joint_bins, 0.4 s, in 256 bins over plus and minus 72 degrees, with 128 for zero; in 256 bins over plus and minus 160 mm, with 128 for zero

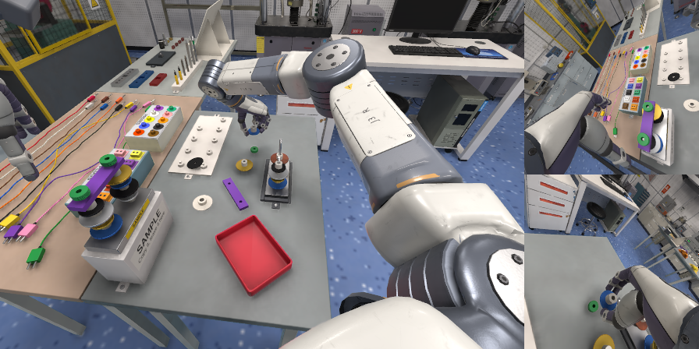R joints 100 30 -122 55 -100 92 -60, 669 -410 92, 0 -2 -100, -12 -99 2, 33, tips 15 22 124, 24 70 125, 6 70 125, -10 43 56, -22 42 51. L joints 105 29 -72 106 73 -101 73, 524 63 328, 0 0 -100, -100 0 0, 96, tips 15 12 123, 21 -106 124, 4 -106 125, -13 -107 122, -28 -104 102. Torso joints 603. Base. Head -36 45. Camera 116 -48 538, 58 -42 -70, -58 -81 0

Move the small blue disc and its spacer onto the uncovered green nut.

119 126 128 124 126 121 131 48 128 128 128 128 128 128 128 128 128 128 128 128 128 128 128 128 128 128 128 128 128 128 255 128 128 128 128 128 128 128 128 128 128 128 128 128 128 128 128 128 128 128 128 128
